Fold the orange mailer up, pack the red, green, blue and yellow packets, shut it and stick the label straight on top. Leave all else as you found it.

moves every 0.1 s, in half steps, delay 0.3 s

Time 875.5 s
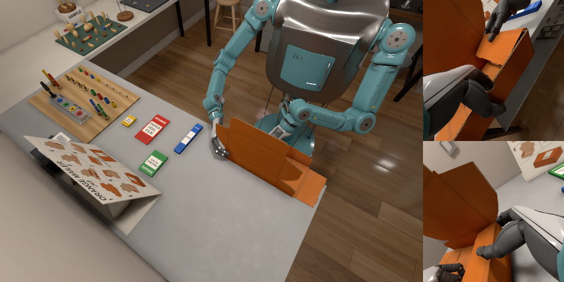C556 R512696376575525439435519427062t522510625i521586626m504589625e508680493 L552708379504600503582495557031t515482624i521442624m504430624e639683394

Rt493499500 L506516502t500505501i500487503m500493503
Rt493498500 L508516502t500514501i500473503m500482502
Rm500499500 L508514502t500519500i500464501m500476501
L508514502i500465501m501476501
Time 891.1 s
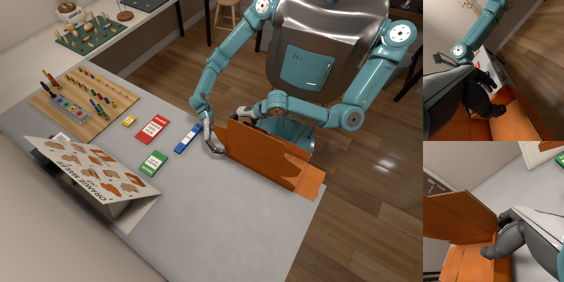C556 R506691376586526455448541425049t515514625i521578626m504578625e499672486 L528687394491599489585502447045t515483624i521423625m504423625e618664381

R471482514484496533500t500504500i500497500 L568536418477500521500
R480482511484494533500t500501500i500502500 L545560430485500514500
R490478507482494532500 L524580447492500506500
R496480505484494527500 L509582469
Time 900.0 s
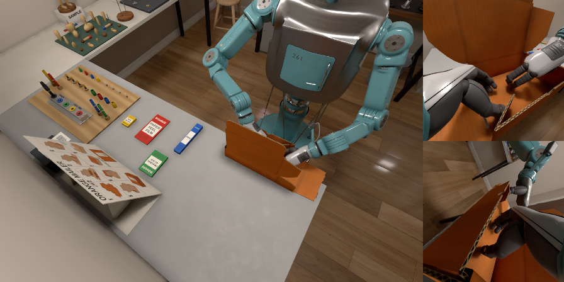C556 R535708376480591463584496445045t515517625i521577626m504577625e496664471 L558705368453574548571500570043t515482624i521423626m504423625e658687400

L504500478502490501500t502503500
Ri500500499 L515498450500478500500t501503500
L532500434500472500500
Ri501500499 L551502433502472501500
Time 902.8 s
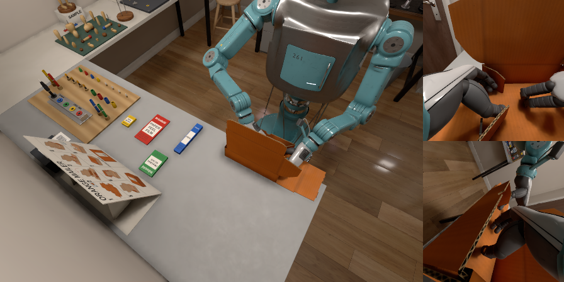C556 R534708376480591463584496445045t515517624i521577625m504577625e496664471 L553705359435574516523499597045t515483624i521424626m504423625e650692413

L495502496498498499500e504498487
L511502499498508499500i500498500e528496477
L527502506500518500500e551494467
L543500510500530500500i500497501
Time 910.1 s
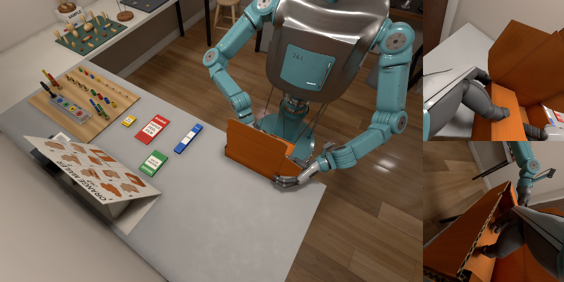C556 R535708376480591463584496445045t515517625i521577626m504577625e496664471 L556695349416526547540474588065t520492625i521414625m505409625e666680390

Ri501500500
Lt494503500
R499518502t506499500i501503500m500503500
R501510504t506493500i501509500m500508500 L501508502i500500499
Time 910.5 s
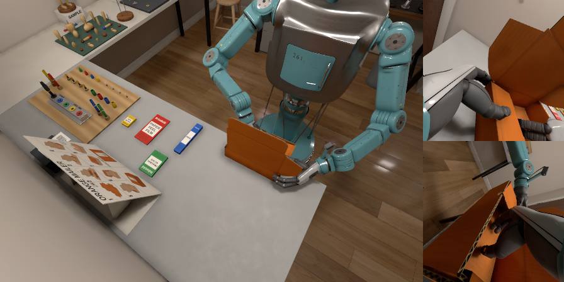C556 R535708376480591463584496445045t515517625i521577626m504577625e496664471 L556696349415525547543480588065t521492625i521413626m505410625e666680391

R504496507t505492500i500510499
R508468515504500495500t505491500i500510499 Lt494504500i500496500m500499501
R513436520506502493500t503493500i500502500 Lm500499500
R524414519510502493500t497498500i500499500
R536412513515502490500t496501500i500497501 Lt493503499i500498500m500499500
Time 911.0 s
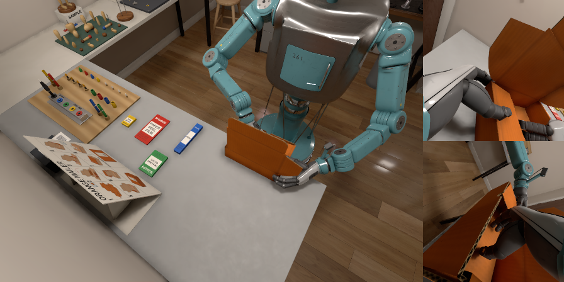C556 R536705378481591464584495445060t519510625i521586625m504584625e496663472 L556696349415525547543480588067t522493625i521413625m505410625e666680391

R562430489523502486500t496502500 Lt492504499
R585456466527504485500 Lt491504499
R597476451527504485500 Lt490503499
R596490449523504486500 Lt489502499
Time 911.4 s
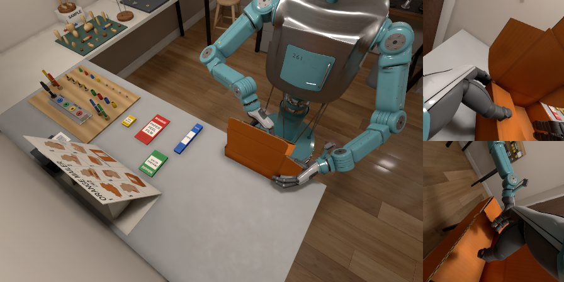C556 R544688380488596475582496443061t516509625i521585626m504584625e495657465 L556696349415525547543480588072t521496625i521409626m505409625e666680391

R579502456513502491500 Lt488502499
R555510468505500497500 Lt488501499
R528510483501500498500 Lt488501499
Lt488501499
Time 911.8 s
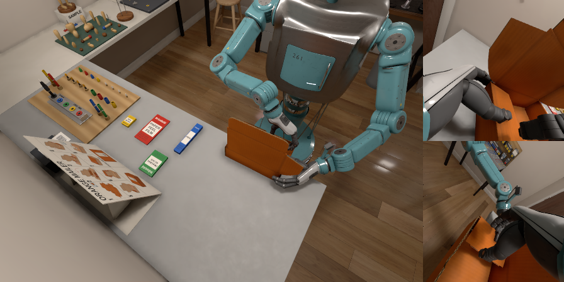C556 R564685371496600491581498441060t516509625i521584626m504584625e508655446 L556696349415525547543480588074t519498624i521409626m505409625e666680391

R501502498 Lt487501499
hold
Rt500502500i500498500m500497500 Lt487501499
R500510500t500505500i500496500m500495500
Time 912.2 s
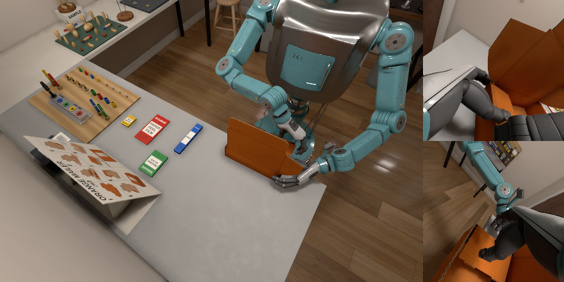C556 R567686369497600492581497441060t516509625i521584626m504584625e511655444 L556696349415525547543480588074t517498624i521409626m504409625e666680391

R501520498 Lt487500499
R503532497t500504500i500496500m500495500
R505540497t499504500i500495500m500495500 Lt486500498
R503542497t499504500i500495500m500495500
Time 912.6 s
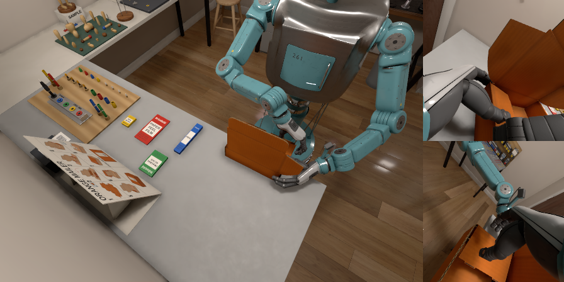C556 R567689369497600491580497441053t516513625i521581626m504580625e512656444 L556696349415525547543480588075t517498625i521409626m505409625e666680390

R503542497t500504500i500495500m500495500
R501544496t500504500i500494500m500495500 L503508503499502498500
R501544498t500499500i500494500m500495500 L504506501505504497500
R502540499i500494500m500495500 L504500495514506494500t488499499
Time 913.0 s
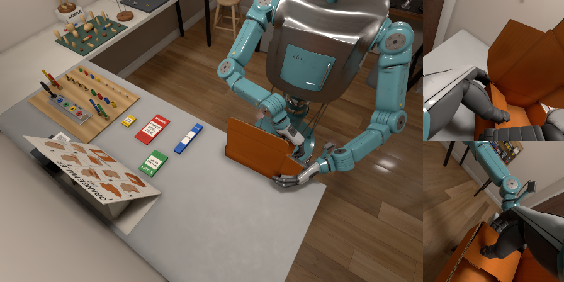C556 R568696368497600491581497441043t515517624i521576626m504575625e514659445 L556696349415525547543480588075t515499624i521409626m505409625e666680390

R503534497i500493500m500498500 L507492492524508490500t490498499
R501528498i500493500m500501500 L505484489526510489500
R500522500i500496500m500501500 L503482490526508491500t499498500
R502516501t501513499i499493498m500496499 L502488494518506495500t507500501
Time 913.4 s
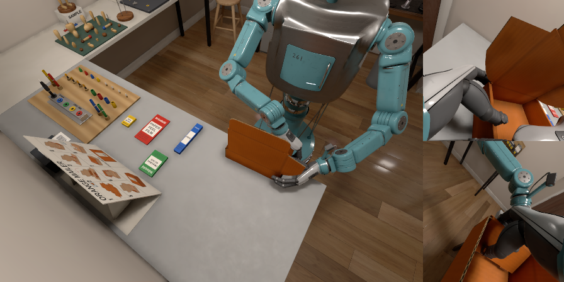C556 R569704368497600491581497441039t515515624i521569626m504570625e516662446 L557695349419524553545467583075t506499623i521409626m504409625e666678387

R502510499t501524495i499486495m500492498 L501496496509504496500t511500501
R503504497t502532492i499481493m500489497
R503502497t502525492
R503502497t502525492i499481493m500491498 Lt502500500
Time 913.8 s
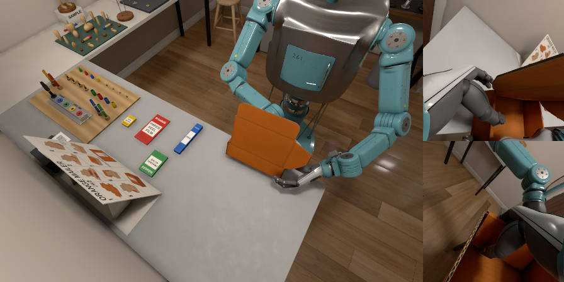C556 R569707367497600491581497441028t515522624i521564625m504568624e517663447 L557692347422520560546454576074t509498624i521409626m504409625e664675383

R503500497i499480493 L500500500
R503500497
Rt502524492
Rt502525492i499481493m500492497
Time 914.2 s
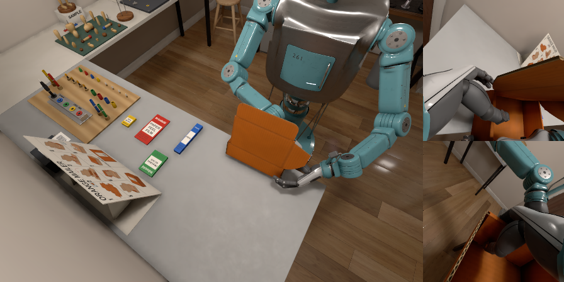C556 R570707367497600491581497441020t515527623i520560624m504563624e517663446 L557692347422520560547454575074t514497624i521409626m505409625e664675382

R502500501m500492497
Ri500483494m500492498
R502500499t502520493i501484494
Rt502521492i500484493m501494498
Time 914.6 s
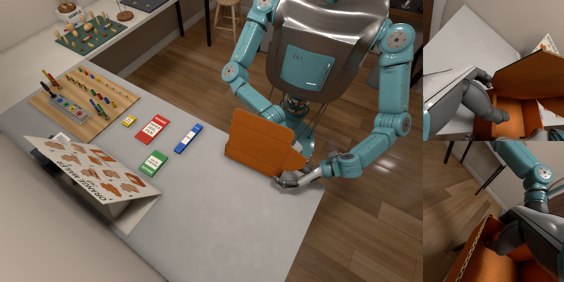C556 R570707367497600491580497441005t515535622i519553623m504556622e518663446 L557692347422520560547454576074t514497624i521409626m505409625e664675382

Rt502524491i498484493m501493498 L500502500498500501500
R500500500 L501508502490500505500
Rt501525490i494487495m500492497 L503514505483500510500
Rt503525490i498485493 L503520505475500514500
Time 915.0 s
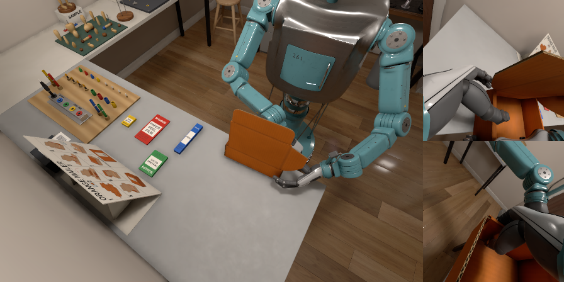C556 R571707366497600491580497441004t516533623i525550623m504555623e518663446 L557692347422520560547455576074t514497624i521409626m505409625e664675383

L503522505470500516500
Ri502483492 L503520505473500515500
L503520505481502509500
L501518504490502505500t491500500
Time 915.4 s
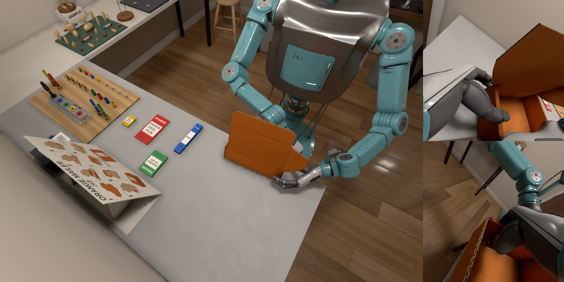C556 R571707366497600491581497441004t513534623i517552624m504554624e518663446 L558695348420522556550473582074t519498624i521409626m505409625e664679388

Ri498486493 Lt489500501
L501514504498500499500
Lt486501500
Ri494488494m501492496 Lt485501499
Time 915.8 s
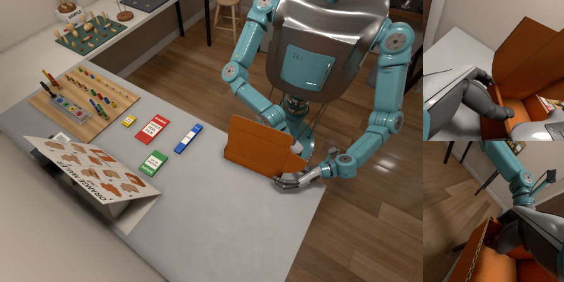C556 R570707366497600491580497441004t515533623i524550624m504554624e518663446 L558696348419522555552482584074t526497624i521409626m504409625e664680390

Lt483501499
Rt502520493i494489495m500494497 Lt482501499
Rt501507498i498497499m500498499 L502512507496500499500t480501499
Rt500499500i501500500m499500500 L506514508496498501500t479500499
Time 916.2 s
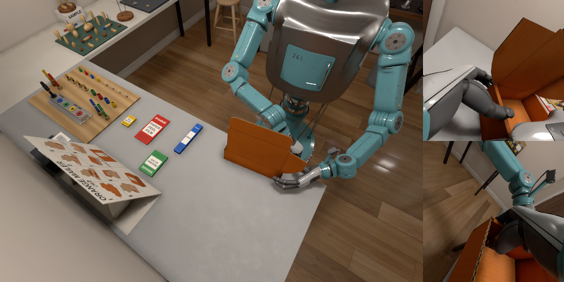C556 R570707366497600491580497441004t515533623i526549624m505554623e518663446 L558696348419523554551481584074t526498625i521409626m505409625e664680390

Rt500499500i502501500m500501500 L508516509496494501500t477500498
Rt500499500i502501500m499502500 L509518511494492500500t476500498
Rt500498500i501502500m500503500 L511518514494492500500t474501497
Rt500495500i502510500m500508500 L511520514494494500500t473501496
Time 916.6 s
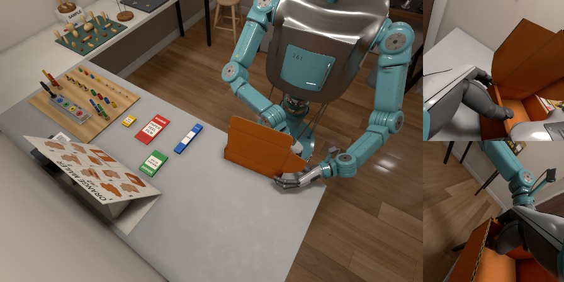C556 R571707367497600491581497441007t515531624i527551624m504555624e518663446 L558696348418522552549482585073t524497625i521409626m505409625e665681391

Rt500491500i498517500m500512501 L507520510494496500500t472501496
Rt500494500i496516500m500511501 L505520510t472501496
Rt500498500i496510501m500507501 L505522510496500499500t472501496
Ri496504501 Lt472501495
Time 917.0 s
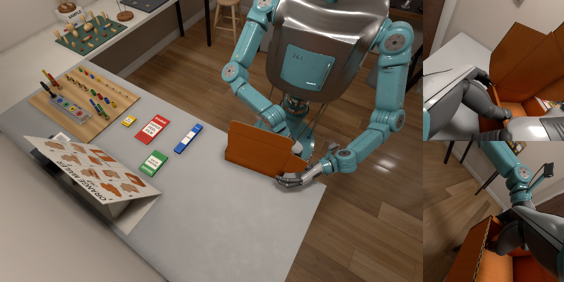C556 R570707367497600491581497441020t515526624i528559624m504562624e518663446 L559696349415523547544484588073t521497624i521409626m505409625e668682393

Ri497501501 L504522507t472501495
L502520507499502498500t471501495
L503514505509502492500
L501506502518502489500e508488479
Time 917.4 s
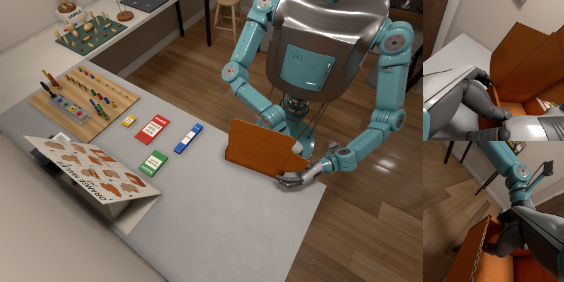C556 R570707367497600491581497441030t515524624i523570625m504569625e518663446 L560695349414522546543484589074t519497624i521409626m505409625e668682394

Re494494498 L500498500522502488500
L500494500527502487500
L501492498522500490500t487497497
L501492498515500492500t495498499
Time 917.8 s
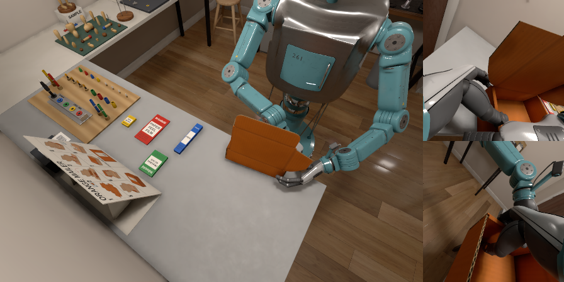C556 R571707367497600491580497441030t515524624i522569626m504569625e517663446 L560694349416522549542469585077t505500623i521409626m505409625e669679389

L501494498507500496500t500498500
Lt511499503
Lt517500504
Lt518501503
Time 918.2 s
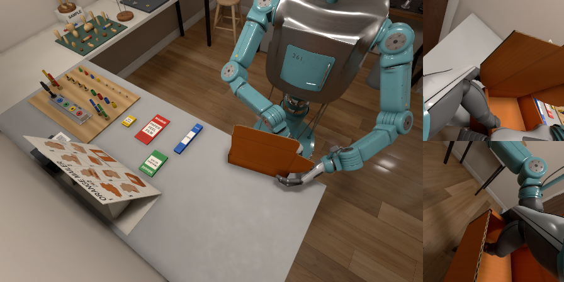C556 R571707366497600491581497441030t515524624i522569626m504569625e517662445 L560692349417521552539456580074t494497621i521409626m505409625e669677386

hold
hold
L499502502t502500500
R498502499
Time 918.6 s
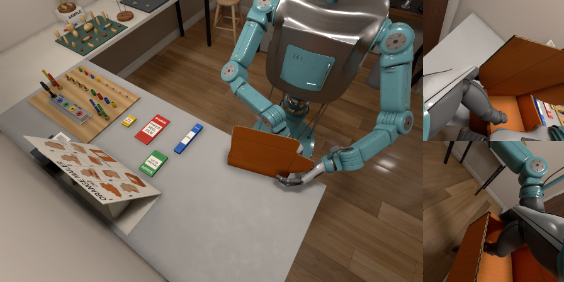C556 R570707366497600491581497441030t515524624i522569626m504569625e517662445 L560692349417521552539456581074t513498624i521409626m505409625e669677386

L499500502
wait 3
R501500502500494500500t500504501i500494500m500496501
R505500506500490500500
R507500506500484500500t500504500i500494500m500495500
